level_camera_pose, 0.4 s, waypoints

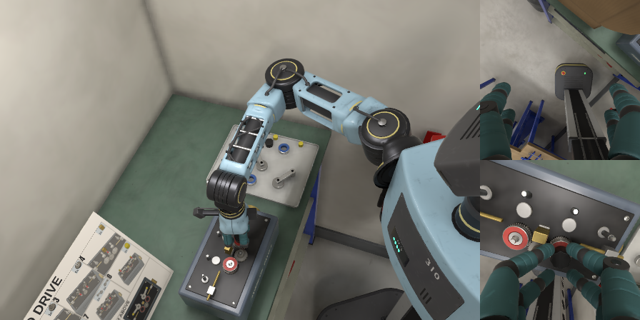R -99 963 448, 1 100 0, 5 0 100, 13, tips 18 -14 131, 19 15 131, -19 16 131, -19 -15 131. L 28 761 54, 0 100 0, -26 0 97, 112, tips 19 66 131, 19 -66 131, -19 -66 131, -19 66 131. Base. Camera 1978, -8 82 57, 100 10 0
R475741362501600500505500600013t500500500i500500500m500500500r500500500 L507690264500600500474500597112t500500500i500500500m500500500r500500500 B500500500

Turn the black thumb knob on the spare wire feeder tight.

R475741362500600500489500599012t501500500i500499500m500498500r500501500
